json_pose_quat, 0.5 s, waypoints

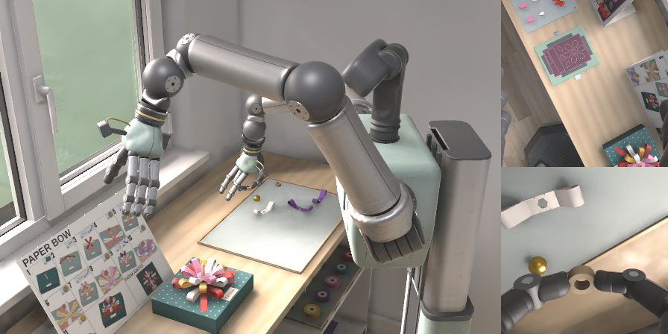R 355 -654 90, 10 -8 -99, 84 54 4, 17, tips 0 -20 129, 23 91 138, 0 14 130, -23 90 138. L 589 196 551, 37 23 -90, 52 -85 -1, 126, tips 0 76 145, 23 -74 147, 0 -74 147, -23 -74 147. Base. Camera 339 1318 1167, 0 -89 -45, -100 0 -1
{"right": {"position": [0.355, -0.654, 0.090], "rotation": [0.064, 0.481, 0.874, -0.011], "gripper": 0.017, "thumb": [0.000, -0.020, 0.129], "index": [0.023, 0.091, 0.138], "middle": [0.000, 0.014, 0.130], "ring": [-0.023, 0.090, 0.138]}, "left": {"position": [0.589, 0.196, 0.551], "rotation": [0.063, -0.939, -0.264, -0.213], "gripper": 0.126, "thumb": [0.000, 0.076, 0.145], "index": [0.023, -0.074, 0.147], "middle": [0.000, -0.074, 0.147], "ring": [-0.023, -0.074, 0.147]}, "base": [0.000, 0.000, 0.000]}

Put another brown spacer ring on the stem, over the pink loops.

{"right": {"position": [0.429, -0.527, 0.103], "rotation": [0.064, 0.324, 0.944, -0.004], "gripper": 0.002, "thumb": [0.000, -0.018, 0.128], "index": [0.023, 0.091, 0.139], "middle": [0.000, 0.011, 0.129]}, "base": [0.000, 0.000, 0.001]}
